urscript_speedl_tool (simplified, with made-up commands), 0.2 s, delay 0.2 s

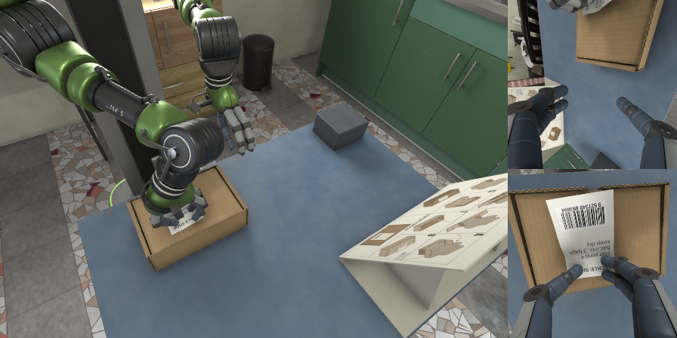R -132 544 321, 5 98 20, 86 -14 49, 26, tips 0 -22 146, 12 20 147, -12 20 147. L -23 488 482, 31 79 -53, -40 62 68, 70, tips 0 44 145, 12 -43 146, -12 -43 147. Base. Camera 640, 2 77 64, 100 -3 0

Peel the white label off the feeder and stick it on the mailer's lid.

right: speedl(in_tool([-0.002, 0.001, 0.001, 0.00, 0.00, 0.00]), a=5)
right: rq_move(182)
right: set_thumb([0.000, 0.000, 0.000])
right: set_index([0.000, 0.000, 0.000])
right: set_middle([0.000, 0.000, 0.000])
left: speedl(in_tool([-0.011, -0.004, 0.000, -0.02, -0.01, -0.02]), a=5)
left: rq_move(113)
left: set_thumb([0.000, 0.000, 0.000])
left: set_index([0.000, 0.000, 0.000])
left: set_middle([0.000, 0.000, 0.000])
set_base([0.000, 0.000, 0.00])
